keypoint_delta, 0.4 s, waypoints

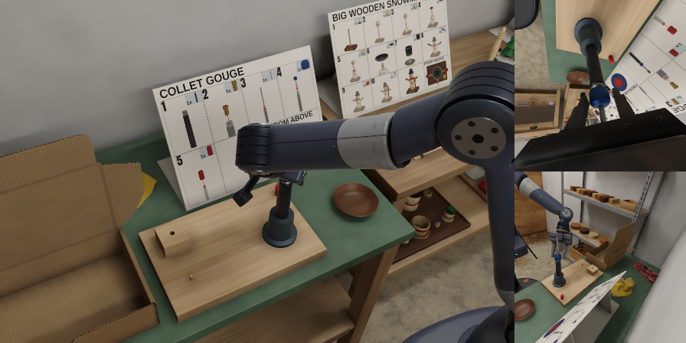R 91 721 702, 29 78 56, -90 2 44, 45. Camera 959, 3 72 69, 100 -4 0

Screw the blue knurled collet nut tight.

R563500497381503558376502453
